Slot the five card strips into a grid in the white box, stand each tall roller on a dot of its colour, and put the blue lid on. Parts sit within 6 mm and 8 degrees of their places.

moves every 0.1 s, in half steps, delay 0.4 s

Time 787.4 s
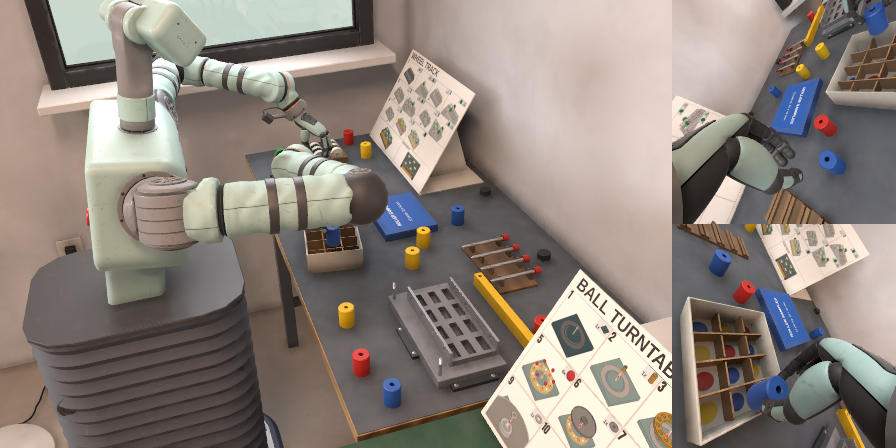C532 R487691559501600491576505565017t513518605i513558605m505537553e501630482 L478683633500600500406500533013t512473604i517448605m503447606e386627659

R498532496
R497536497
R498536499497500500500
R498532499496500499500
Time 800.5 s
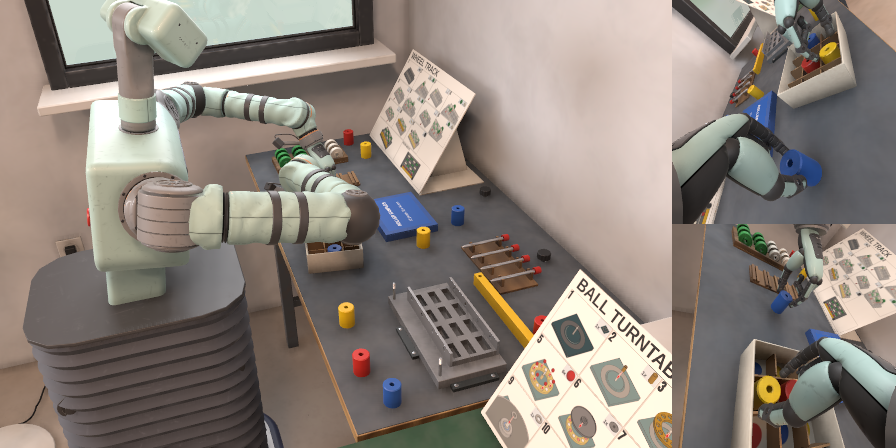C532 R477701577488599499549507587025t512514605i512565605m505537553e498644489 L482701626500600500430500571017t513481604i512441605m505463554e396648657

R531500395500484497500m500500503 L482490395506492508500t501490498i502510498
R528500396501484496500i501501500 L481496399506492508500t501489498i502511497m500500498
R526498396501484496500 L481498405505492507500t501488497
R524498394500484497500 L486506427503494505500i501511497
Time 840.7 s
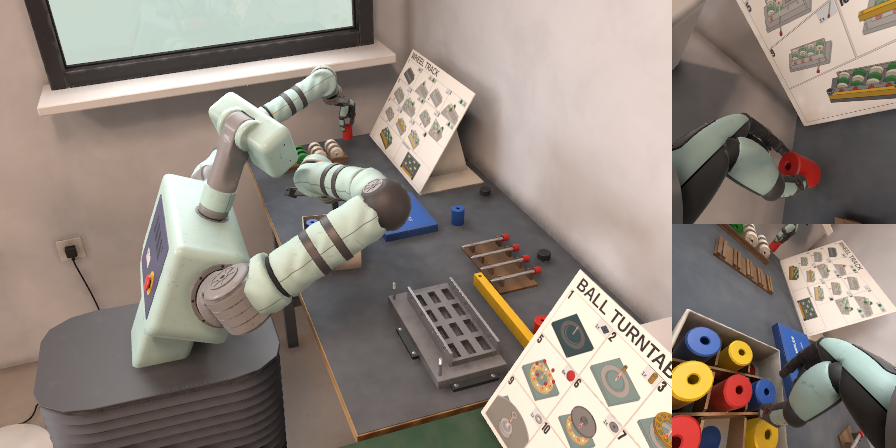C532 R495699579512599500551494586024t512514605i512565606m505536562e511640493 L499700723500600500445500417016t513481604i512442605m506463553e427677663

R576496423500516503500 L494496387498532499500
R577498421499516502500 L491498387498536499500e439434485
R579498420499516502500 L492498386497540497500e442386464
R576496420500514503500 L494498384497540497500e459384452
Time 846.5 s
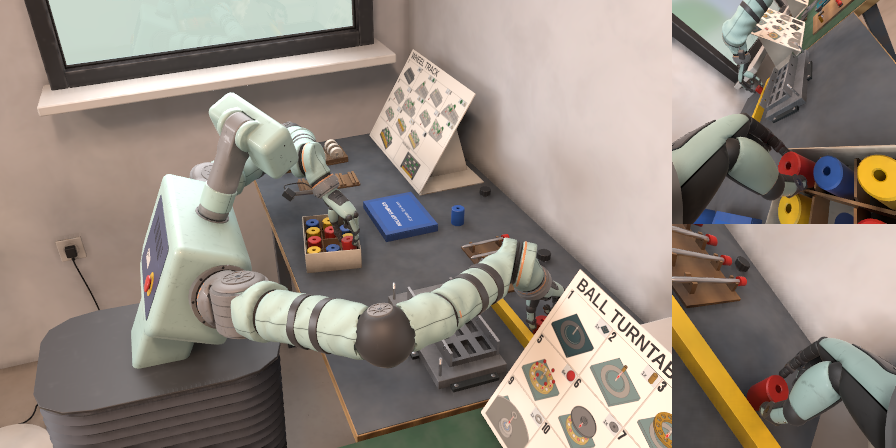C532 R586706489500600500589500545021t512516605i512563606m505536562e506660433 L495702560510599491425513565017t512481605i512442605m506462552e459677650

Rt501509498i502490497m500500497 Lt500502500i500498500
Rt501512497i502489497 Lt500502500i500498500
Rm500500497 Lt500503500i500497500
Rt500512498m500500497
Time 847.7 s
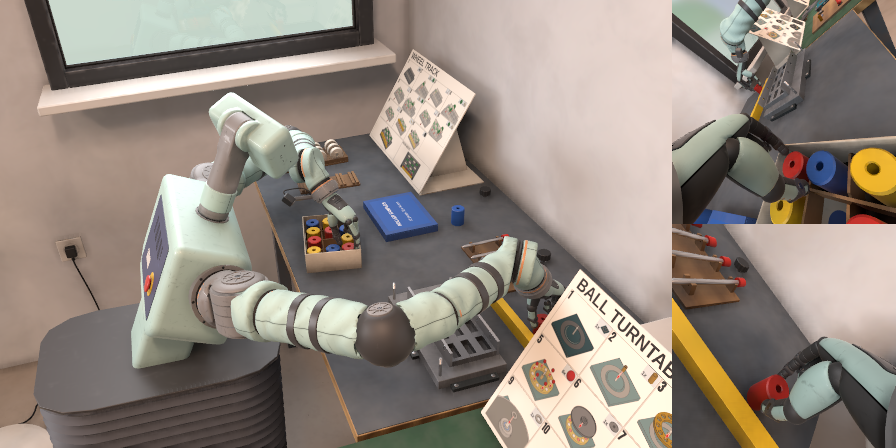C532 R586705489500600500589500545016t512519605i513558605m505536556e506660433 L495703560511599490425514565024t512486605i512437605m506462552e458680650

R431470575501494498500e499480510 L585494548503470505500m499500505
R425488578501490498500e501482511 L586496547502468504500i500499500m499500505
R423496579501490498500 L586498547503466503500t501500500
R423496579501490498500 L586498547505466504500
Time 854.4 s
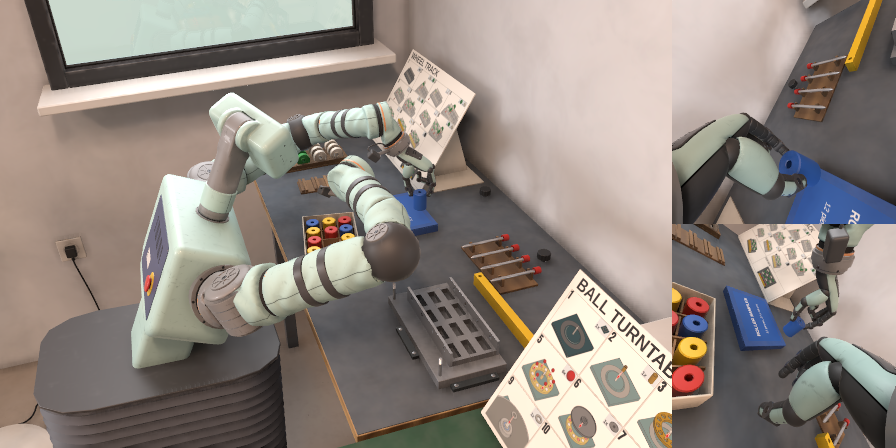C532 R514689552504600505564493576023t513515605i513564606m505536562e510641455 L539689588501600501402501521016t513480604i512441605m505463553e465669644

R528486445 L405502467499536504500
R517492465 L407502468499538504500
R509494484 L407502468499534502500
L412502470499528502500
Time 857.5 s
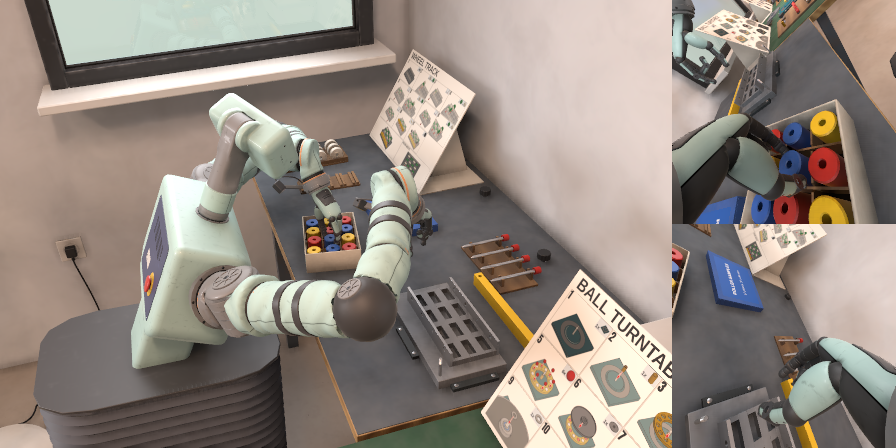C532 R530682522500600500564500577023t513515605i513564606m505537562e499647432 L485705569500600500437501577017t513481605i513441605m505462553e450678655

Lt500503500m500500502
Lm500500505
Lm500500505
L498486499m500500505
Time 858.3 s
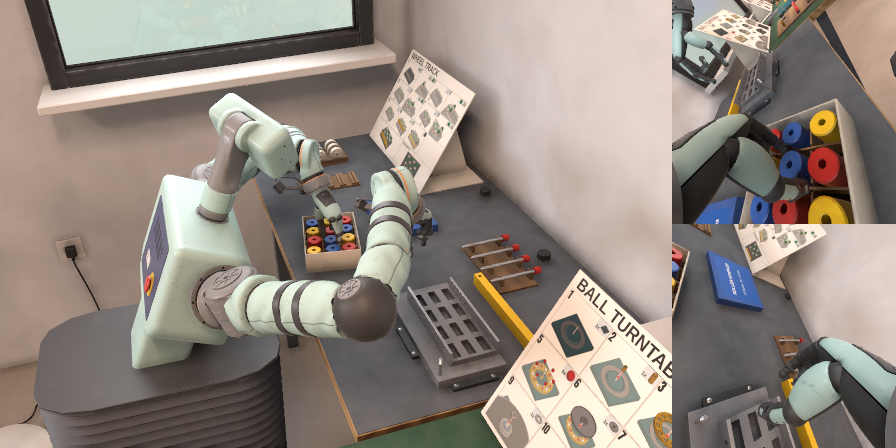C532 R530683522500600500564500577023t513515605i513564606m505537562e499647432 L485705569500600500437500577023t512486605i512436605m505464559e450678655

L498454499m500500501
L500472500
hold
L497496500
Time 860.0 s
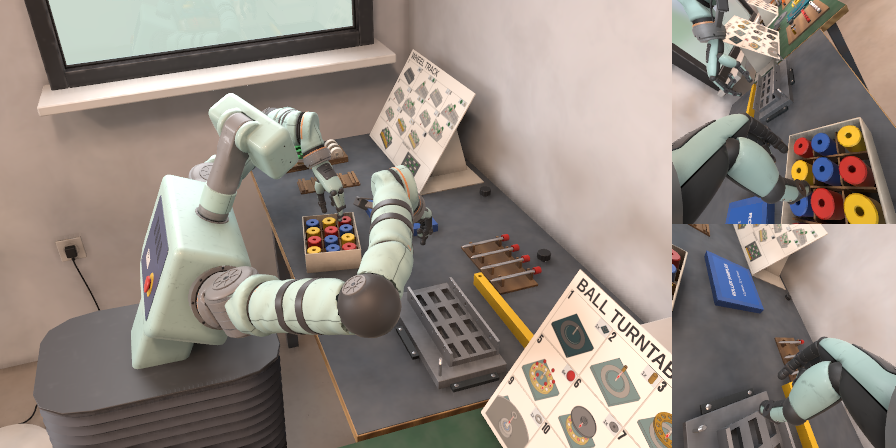C532 R530684526499600500565500576017t513519605i513559606m505537562e502646435 L488690572500600499435500576028t512489605i512432605m505464562e447669656

R507522590513534506500t500502500i500496499 L530506560493464502500
R507522590515534507500t501507499i501493498m500500498e519496595 L530506560492464501500
R506522589515532507500t500501500i500501500m500500499 L530506560492462501500
R506520586512530505500 L529506559492462504500
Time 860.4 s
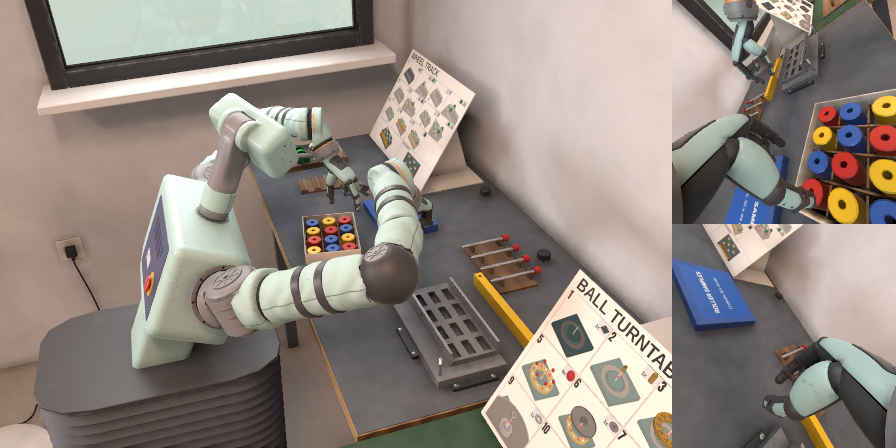C532 R532689544495600508579499562009t513524604i513553606m506537562e510645451 L495692587499600494418503557041t512498605i512424605m505464563e435669661

R506520579510526503500i499504501m500500501 L530506557492464504500
R505516562509516502500 L530504557493464502500
R503510539 L530504557493462502500
R501502517503502500500 L530506557493464502500
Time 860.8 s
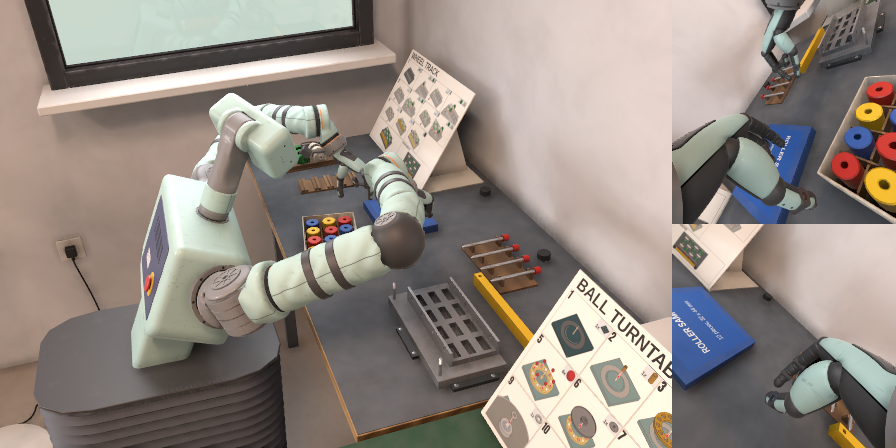C532 R534694565492598519592500540002t513528604i514548605m505537562e514644472 L502694600500599486405504532042t512498605i512423605m505464563e427668662

L530506557493464502500
L532506561494464500500
R497496497 L532506561496468502500
L527504552496478502500
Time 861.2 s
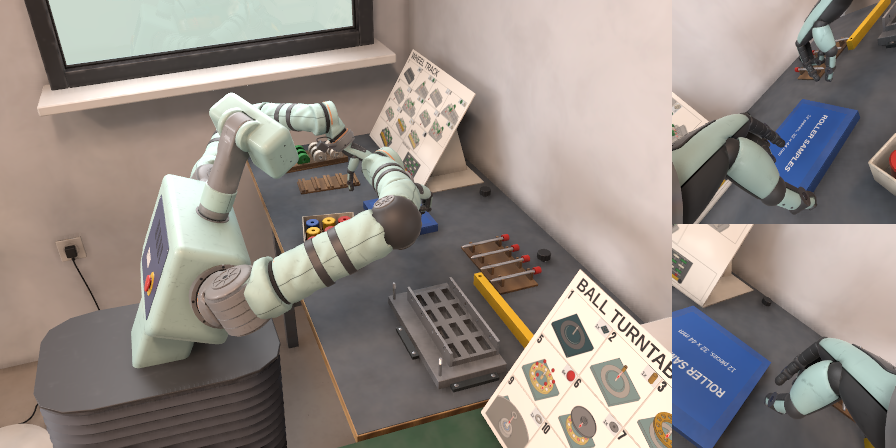C532 R535698580493597524596500528006t513526604i513552606m505537562e515646487 L510696614502598480400502503042t512498605i512423605m505464563e424667663

L520502538
L510500519501498498500
hold
hold
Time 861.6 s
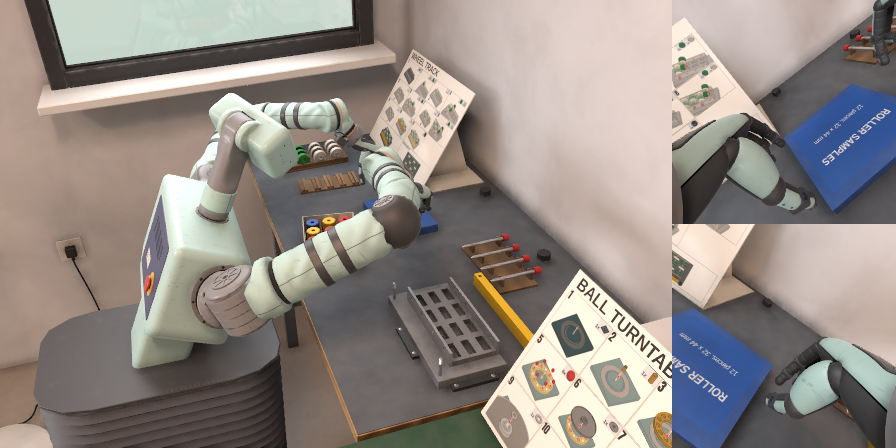C532 R535699580493597525596500528006t513526604i513552606m505537562e515646488 L517698628506597475403500477042t512498605i512423605m505464563e424668663

hold
hold
hold
R500498497 L498496496
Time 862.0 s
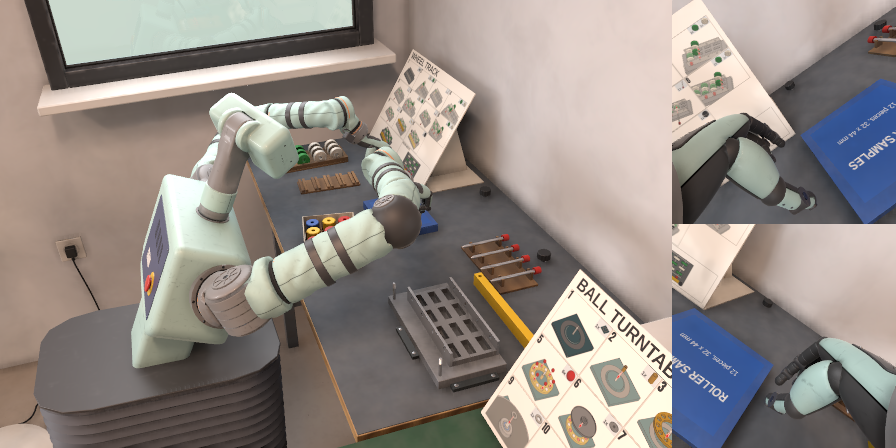C532 R535699580493597525596500528006t513526604i513552606m505537562e515646488 L520699633507597475404500473042t512498605i512423605m505464563e425669663

L498494496
hold
R498496496
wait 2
R498492499 L498492496
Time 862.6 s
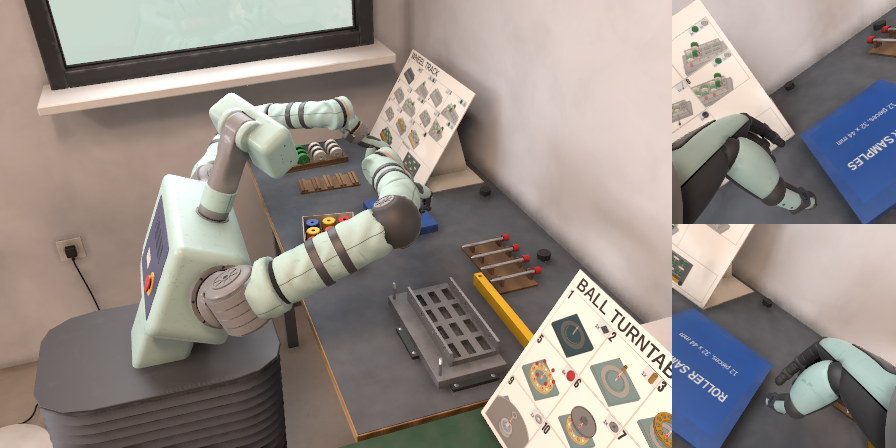C532 R535699580493597525596500528006t513526604i513552606m505537562e515646488 L520699633507597475404500473042t512498605i512423605m505464563e425669663

R497478497e497496503 L497480497e507498498
R495464496500500497500e494486500 L495464496e504482495
R495452496e489478501 L494450495500498497500e504468493
R494448498501500498500e487472502 L495446496e502464491
R495446496e485468503 L497446497e506462490
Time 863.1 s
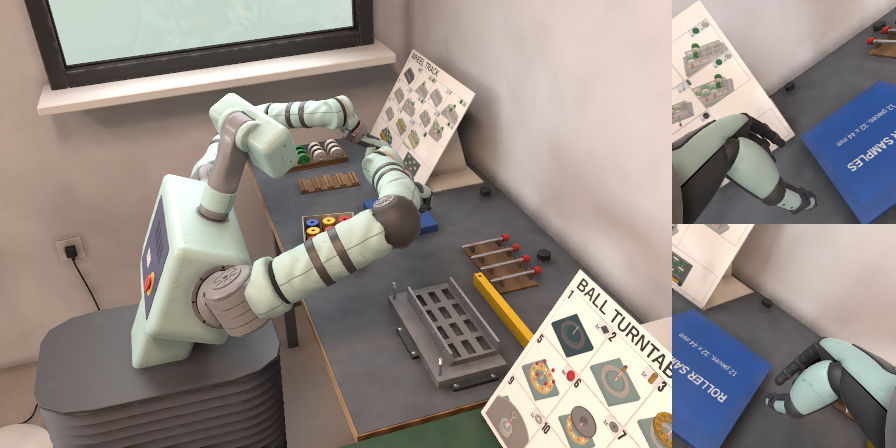C532 R535698580493597525596500528006t513526604i513552606m505537562e515646488 L520698633507597475404500473042t512498605i512423605m505464563e425669663

R500452497e485468503 L500450500e506462490
R501456498e486470504 L501456498e503462490
R498462499e486474504 L500462497e503468490
R498458499e486472504 L498458499e503466490
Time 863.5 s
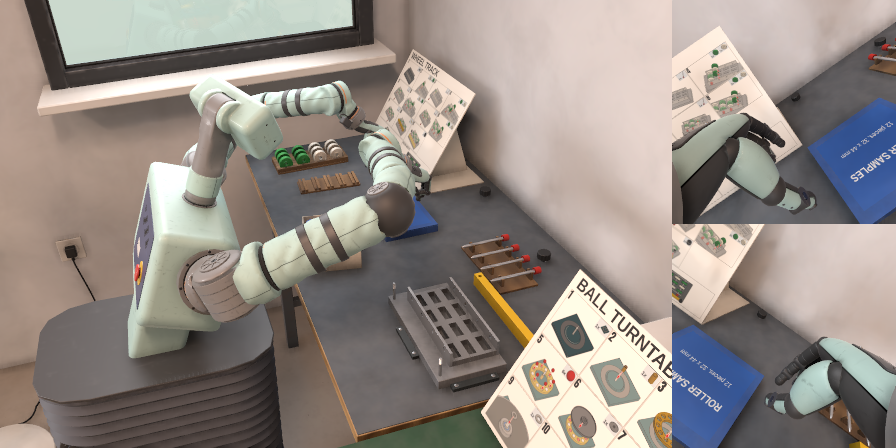C532 R534686580494597525596498528006t513526604i513552606m505537562e512639487 L519687632508596475404501472042t512498605i512423605m505464563e424662662

R500458497e486472504 L497458497e503464490
R498464496e486478504 L498462496e503468490
R498460496e486474504 L500460497e505464488
R498462499e485474505 L500462497e503464490
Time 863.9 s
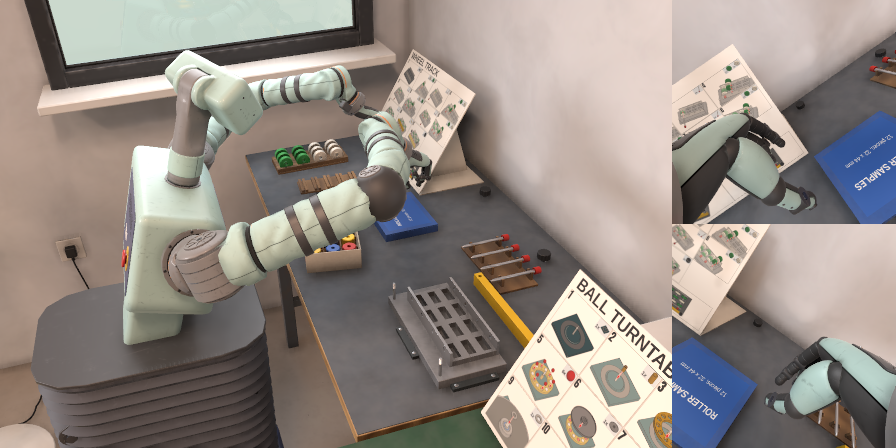C532 R535677580494597525596499528006t513526604i513552606m505537562e508631487 L519677633508596475404501472042t512498605i512423605m505464563e424653660

R498466499e486478507 L498464499e503470490
R500462497e486478507 L500462500e505470488
R500462497e486478507 L501460498e505464488
R500466497e486482507 L498464496e505466488
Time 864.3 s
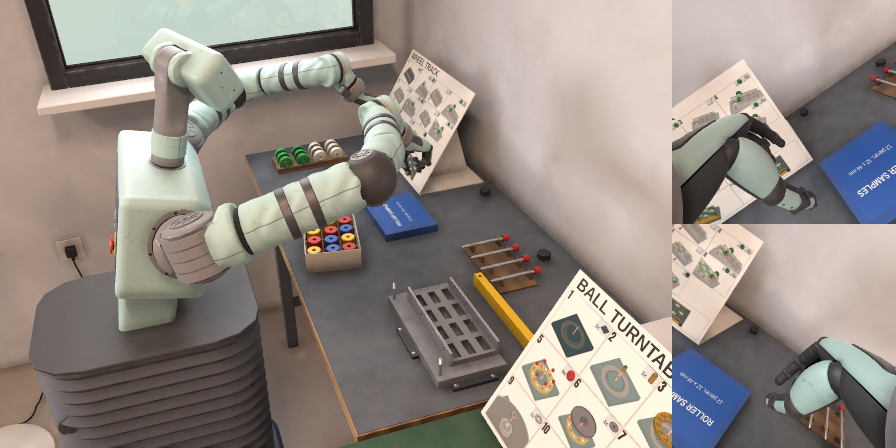C532 R535668580494597525596499528006t513526604i513552606m505537562e505624487 L519668632508596475404501472042t512498605i512423605m505464563e423644658

R500468497e486484507 L498468496502500501500e505470488
R500472497500500503500e487486510 L501472498e506470487
R500484497e491500508 L501482498e506482490
R500494497e498512506 L500494497500500500500
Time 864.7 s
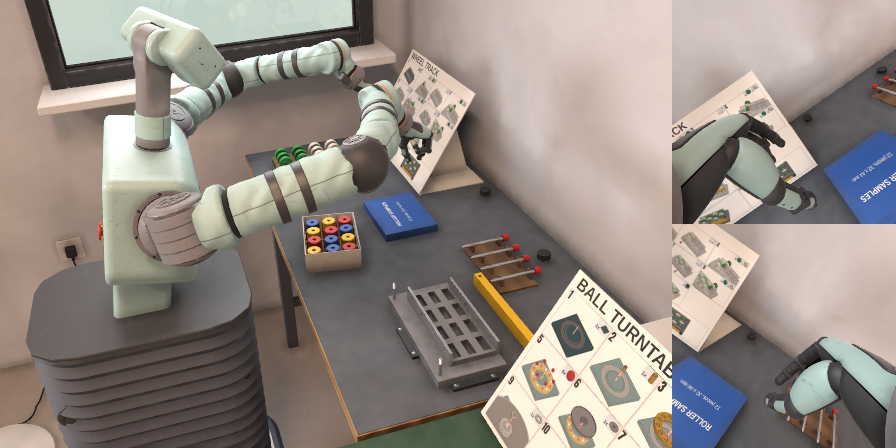C532 R535661580494597525596499528006t513526604i513552606m505537562e502618488 L520661633508596475404501472042t512498605i512423605m505464563e423635655

R501500498
hold
hold
hold
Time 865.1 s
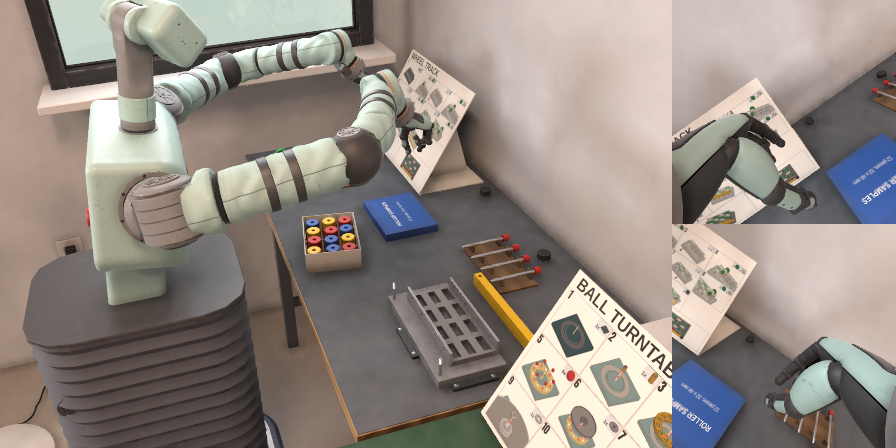C532 R535656580493597525596500528006t513526604i513552606m505537562e499615489 L520656633507597475404500472042t512498605i512423605m505464563e423629653

R495512493 L497512497
R497538495 L497536497
R500568497 L500566497
R500590497 L501590496500502500500
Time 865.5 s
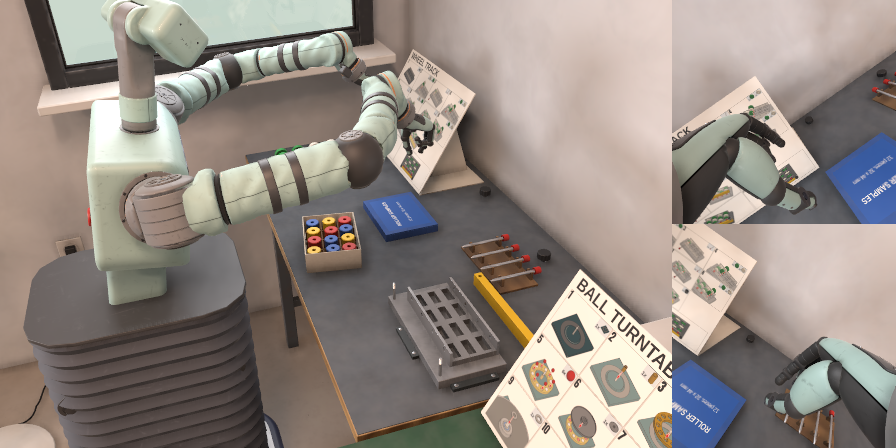C532 R536657580493597525596500528006t513526604i513552606m505537562e499616489 L520657633507597475404500472042t512498605i512423605m505464563e423629653

R500600494 L501600496
R498602493 L500602494
R497600495501502498500 L498600496
R497594495e491554513 L498594496
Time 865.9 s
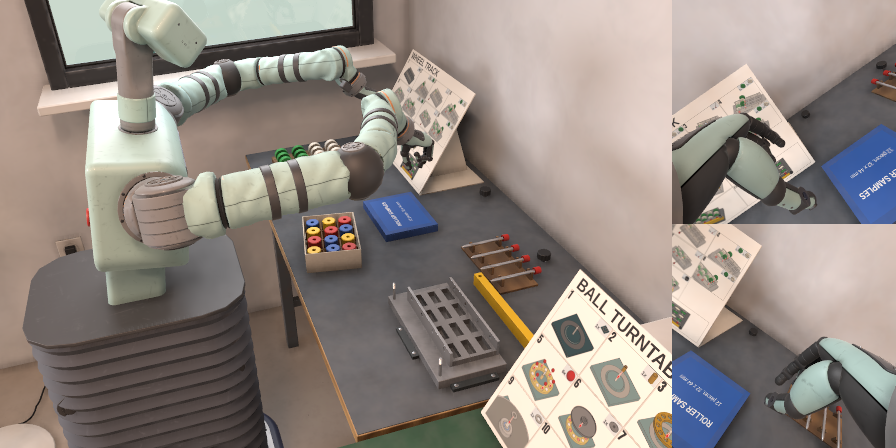C532 R535669580493597525596500528006t513526604i513552606m505537562e500621489 L520669633507597475404500472042t512498605i512423605m505464563e422634653

R498572496e491538513 L498572496
R498546496 L498546496
R498520496 L497520497
hold
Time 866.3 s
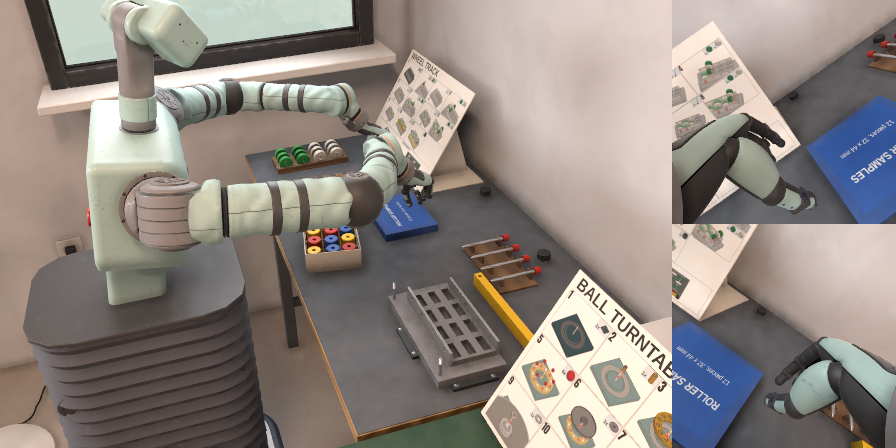C532 R535693579493597525596500527006t513526604i513552606m505537562e499635489 L521693632507597475404500473042t512498605i512423605m505464563e422645652

hold
hold
R498496499
hold
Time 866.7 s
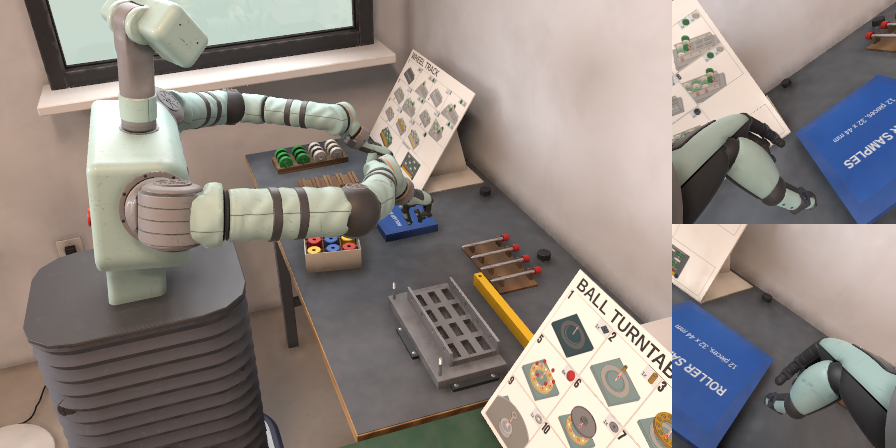C532 R536702579493597525596500527006t513526604i513552606m505537562e498641491 L521702632507597475404500473042t512498605i512423605m505464563e422652650

R498506499 L501506496
R497526500498498499500 L501526493
R497540503 L502540491
R500544503 L502544491
R498532506500500500500 L503532487
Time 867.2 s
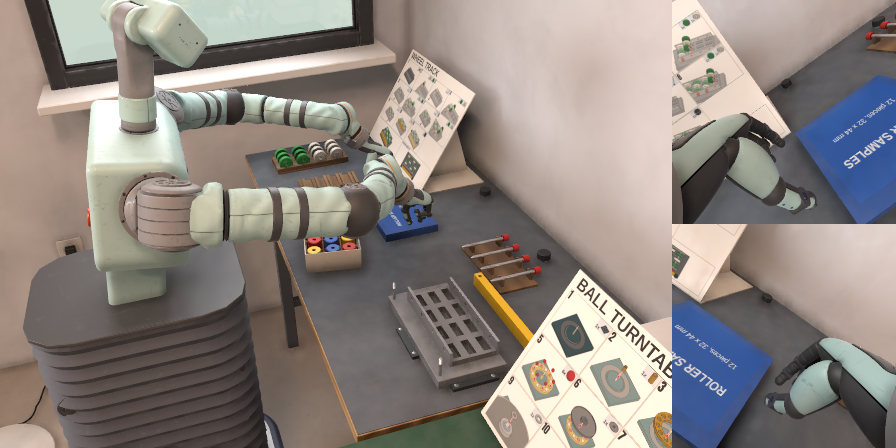C532 R536702579493597525596500527006t513526604i513552606m505537562e498641491 L521702632507597475404500473042t512498605i512423605m505464563e422652650

R495512509 L503510484
R492498512 L501498483
R492494512 L501494483
R495496506 L500494487
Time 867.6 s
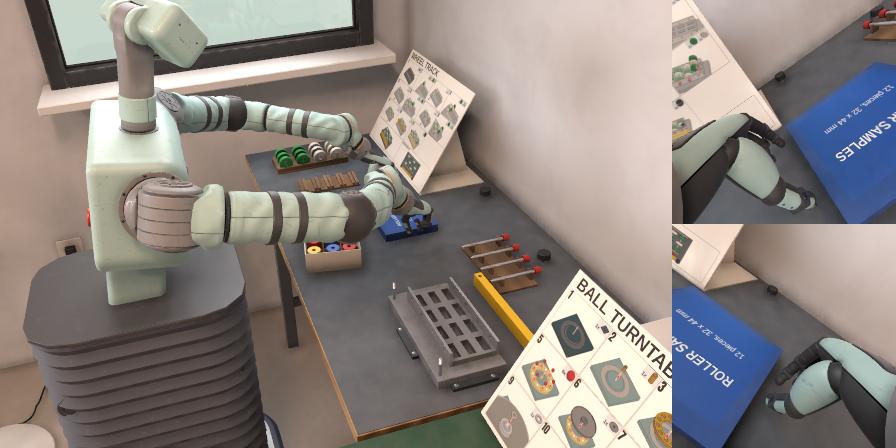C532 R536709580494597524596499528006t513526604i513552606m505537562e496646494 L521709631507597475404500473042t512498605i512423605m505464563e423656647

R497496503t501500500 L502496491i501501500
L501496493t502496500i501505500m500500499
Lt503491500i502509500m500500497
Lt503489500i502511500
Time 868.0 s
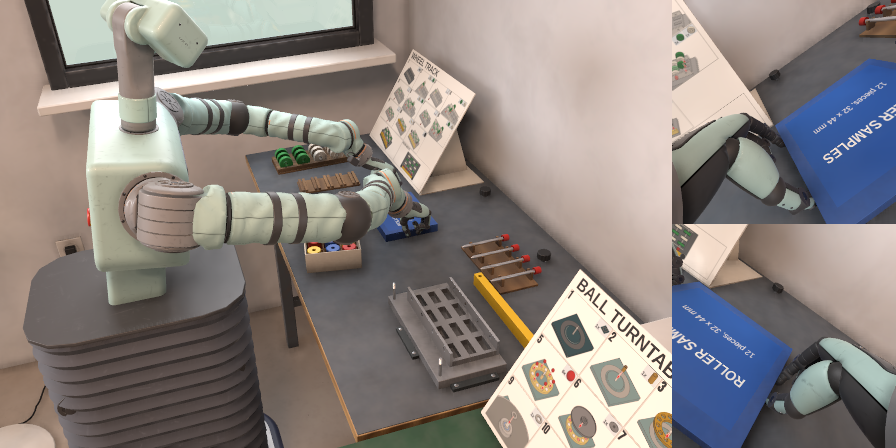C532 R535713583493597524596500528006t512526604i513552606m505537562e494648497 L522713628507597475404500473042t512498605i512423605m505464563e424658646

Rt502500501 Lt502494500i502506500m500500497
Lt502500500i502501500m500500497
R496486499t503500500 L500486494t501504500i501497500
R496470499 L500470494t501505500i501497501
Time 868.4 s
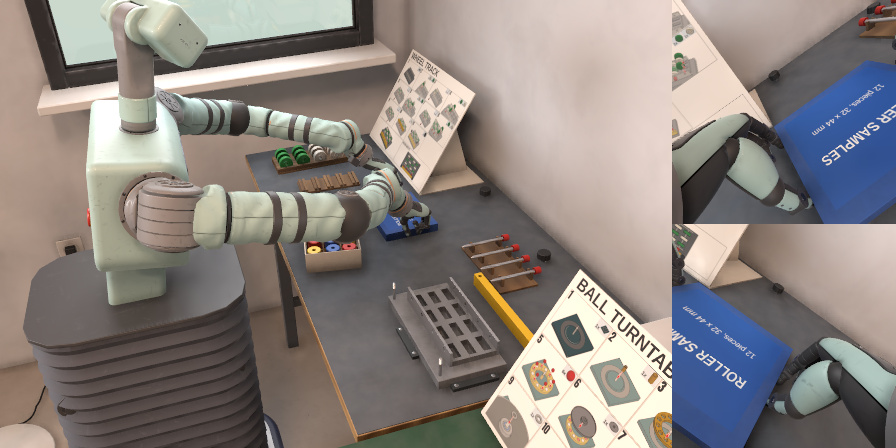C532 R535713583493597524596500527006t512526604i513552606m505537562e494648498 L523713628507597475404500473038t511495605i511426605m505464561e425658646

R496448499 L498448493i501497501
R493428496502502501500t503501500i500500499e513460490 L495428493t501504500i501498500m500500501
R478426486502504501500e517456477 L485426484500504500500m500500502
R457442471500506500500t503501500e518464463 L469440468500508500500i501498500
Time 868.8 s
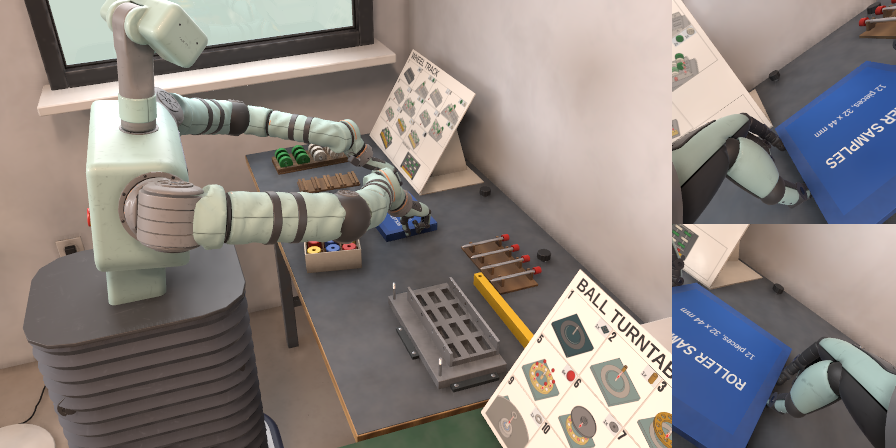C532 R535712583493597524596500528006t511526605i513552606m505537562e494648497 L523712628507597475404500472032t512491605i512429605m505464558e425658646

R440462457500508500500 L454460455500510500500m500500502
R428476446500508500500t502503499i500499500 L443478446500510500500t502502500
R419488441499510502500t502507498i501495499m500500498 L437488441497512500500
R416496442499512502500t502511497i502491498m500500497 L436496440497512500500m500500501
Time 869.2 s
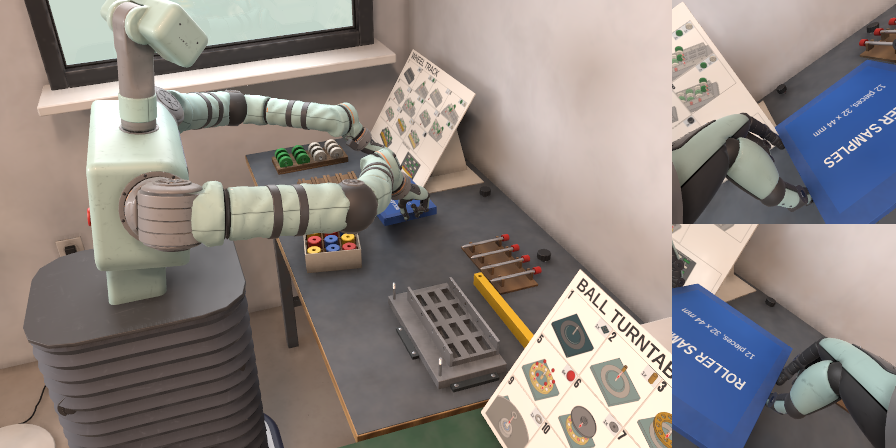C532 R534701583494597525596500526006t512526604i513552605m505537563e497640493 L522701627507597475404500473036t511494605i511427605m505464558e423651649

R416500442499512502500e503494469 L436498440499512502500
R416500442500510503500t501506498i501494498m500500497e502494473 L436498440499512502500t502502500
R419500441500510503500t501500500i500498499e503496479 L436500440499512502500m500500501
R423500445499510502500t500497501i499500500m500500497 L439500443500510500500
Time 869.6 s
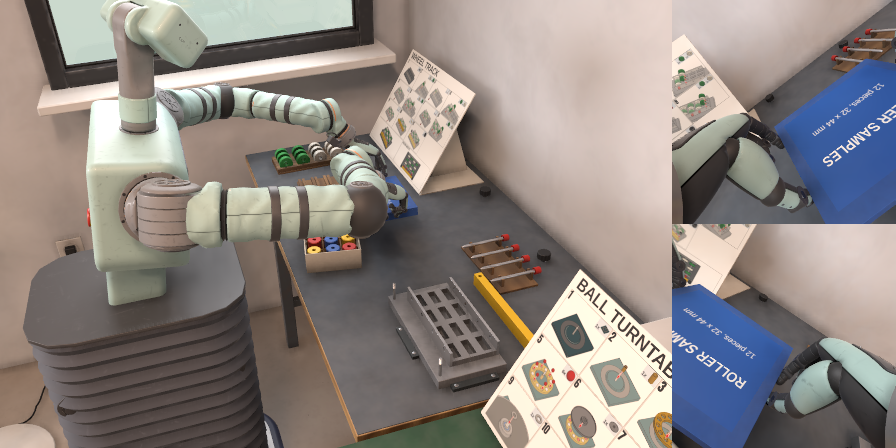C532 R518694571496597525598499519004t512528604i513552605m505537562e501636482 L510694616506597475402501481038t511495604i511425605m505464560e416648653

R437500454t500496502i500502501 L449498452500508500500
R453498465499502502500t500495501i500503501m500500498 L460498463
R470498477500502500500t500495501m499500500 L472498474499502502500
R485498490i499502501m500500501
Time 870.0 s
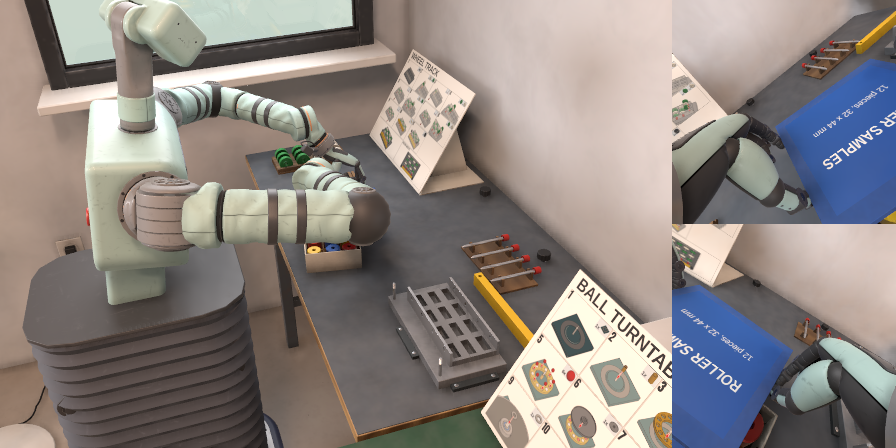C532 R501694558498597526599499511000t513535602i514546603m505537558e501635475 L496695604503597475401500489039t510496604i511426606m505464561e410648655

Ri499502501m500500502
Rt501498501m500500503
Ri500501500
R497502497504500508500t501498501i500501500m500500502 L496494492505500507500
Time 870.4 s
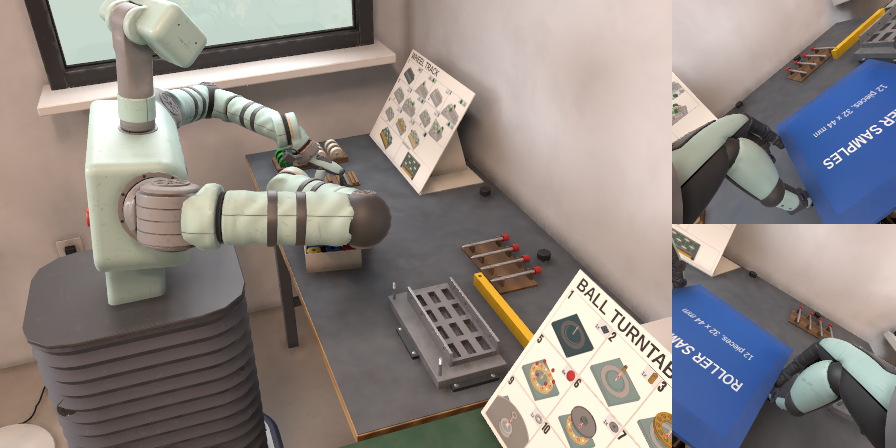C532 R491695551499597526600499508000t512531603i514548604m505537556e502635474 L487695596503597475400501492039t510496604i512426606m505464561e407648655

R494512492510500519500 L495492488510500519500
R495516490513498519500m500500501 L495496488512500520500
R498516493507498511500i500501500 L498504490
R497512497m500500501 L497510495
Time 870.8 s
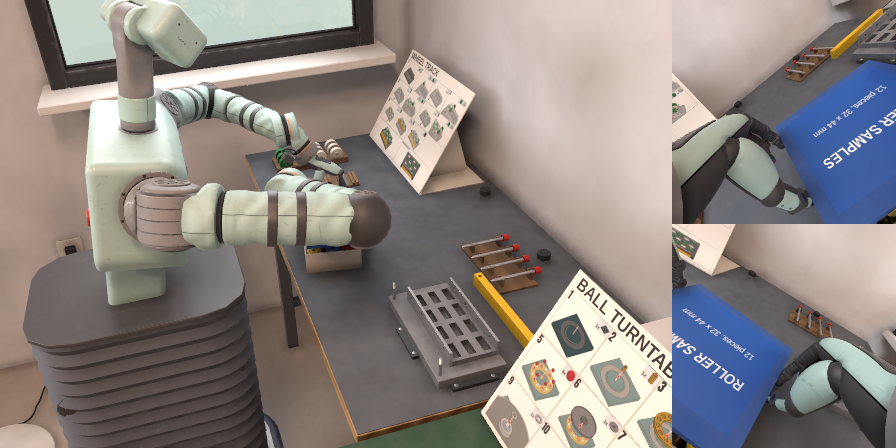C532 R490695551498597526600500508002t512529604i513550605m505537559e502635474 L487695596502597474400500493039t510496604i511426606m505464561e407648655

R495508503 L496508499
R492504504 L493504502
R490500502 L490500502
R489498504 L489500504
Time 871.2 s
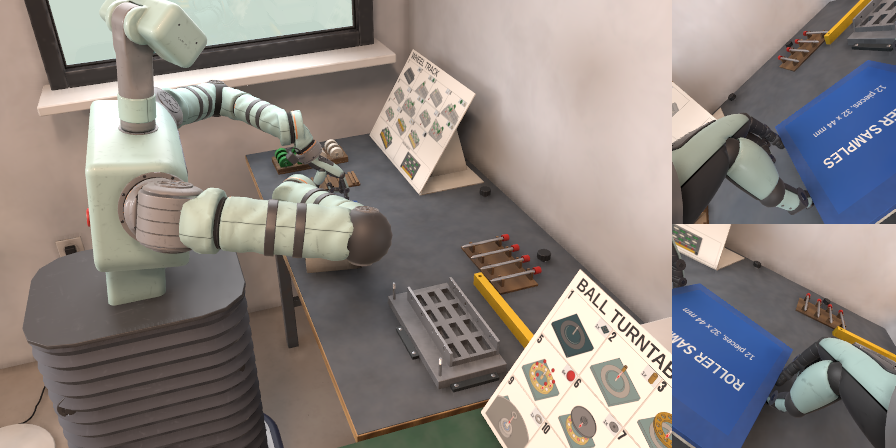C532 R489699549487594531599511508003t512528604i513550605m505537560e501639468 L486695595492598481401490492039t511496604i511426606m505464561e413647654

R489498504500500497500 L489500504
R492498504498500496500 L490502505497500497500
R493500502497500495500 L492506506495500493500
R496500502495500493500 L494506508496500492500
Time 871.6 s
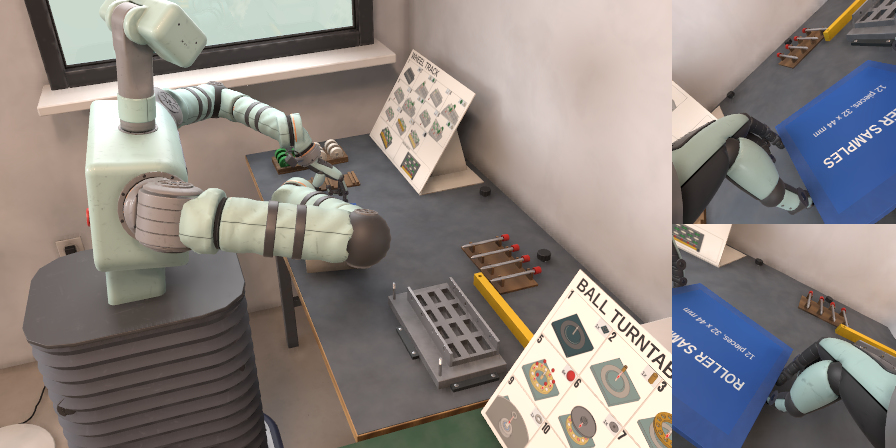C532 R488700550487594531599511509003t512528604i513551605m505537561e501641468 L485697595492598481401490492039t511496604i511425606m505464561e412648654

R496498502496500492500 L495506509495500493500
R496498502496500492500 L497508510495500493500
R497502500495500493500 L498510509497500495500i500499500m500500501
R499508502 L498512506498500496500t500501500
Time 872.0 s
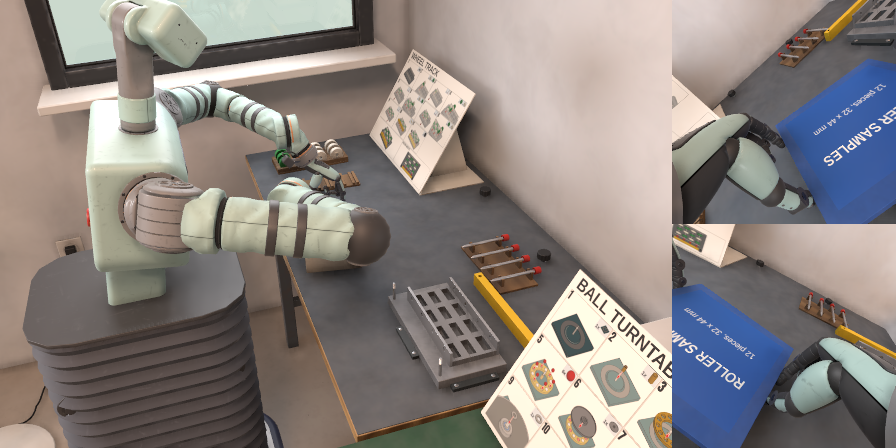C532 R487701551490595530599508508004t512528604i513552605m505537561e501641471 L484698597494598479401492492040t512496604i512425606m505464561e408648655

R499512502 L498514506
R497510500e496520499 L499510504
Re497516497
hold
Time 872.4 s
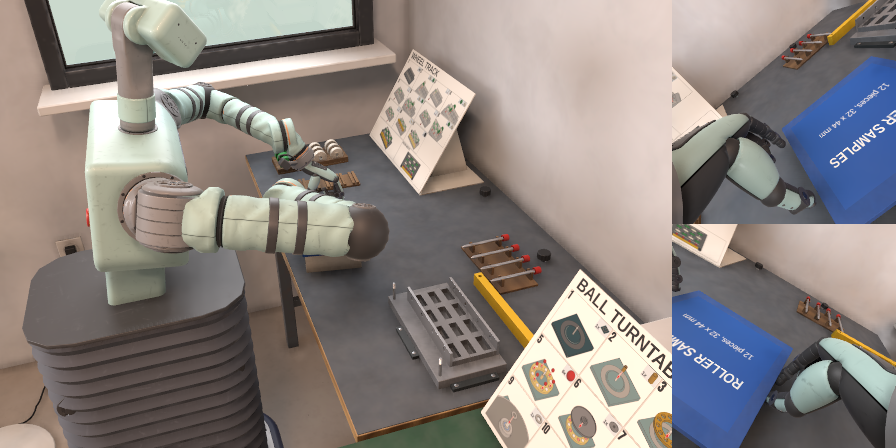C532 R487701551495596527600503508004t512528604i513552605m505537561e501642475 L483701599499597476400497492040t512497604i512424606m505464562e404649656

hold
R499496486e497514482 L496478505
R501488474t501499500i500501500e494522464 L497456510t500504500i500496500
R499462476t500490502i499509502m500500501 L498428512t500509500i500491500
